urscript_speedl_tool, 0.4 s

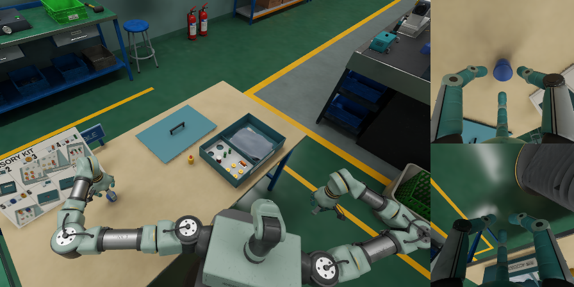R 500 913 408, 0 100 0, -97 0 24, 27, tips 0 -21 146, 19 11 147, -19 11 147. L -460 989 497, 2 100 4, -94 3 -34, 60, tips 0 38 147, 33 -19 147, -33 -19 147. Base. Camera 1062, 4 77 64, 100 -5 0

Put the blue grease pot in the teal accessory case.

speedl(in_tool([0.000, 0.000, 0.000, 0.00, 0.00, 0.00]), a=5) # right
rq_move(207) # right
set_thumb([0.000, 0.000, 0.000]) # right
set_index([0.000, 0.000, 0.000]) # right
set_middle([0.000, 0.000, 0.000]) # right
speedl(in_tool([0.000, 0.001, 0.032, 0.00, 0.00, 0.00]), a=5) # left
rq_move(152) # left
set_thumb([0.000, -0.002, 0.000]) # left
set_index([-0.001, 0.003, 0.000]) # left
set_middle([0.003, 0.000, 0.000]) # left
set_base([0.000, 0.000, 0.000])
